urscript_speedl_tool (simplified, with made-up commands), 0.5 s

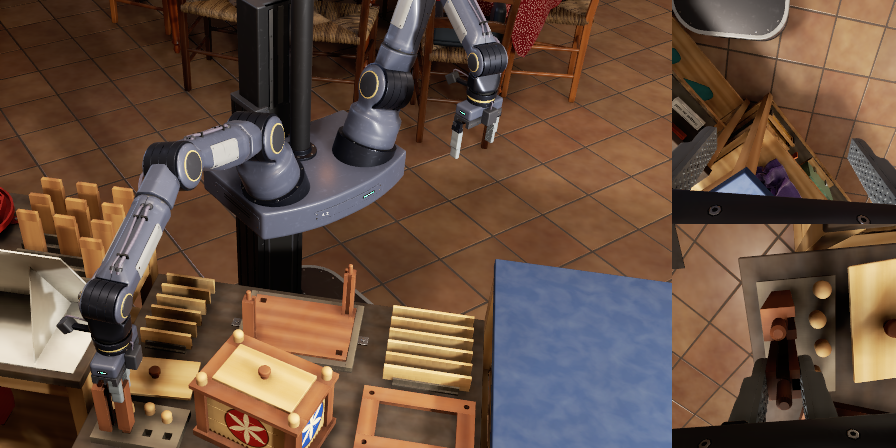R -346 1214 1028, 0 100 0, 16 0 99, 23. L 372 1068 1684, 0 100 0, 77 0 64, 110. Base. Camera 1350, 3 62 79, 100 -4 0

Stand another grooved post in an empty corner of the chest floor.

right: speedl(in_tool([-0.036, 0.027, -0.235, 0.00, -0.01, 0.00]), a=5)
right: rq_move(254)
left: speedl(in_tool([0.000, 0.000, 0.000, 0.00, 0.00, 0.00]), a=5)
left: rq_move(0)
set_base([0.000, 0.000, 0.000])
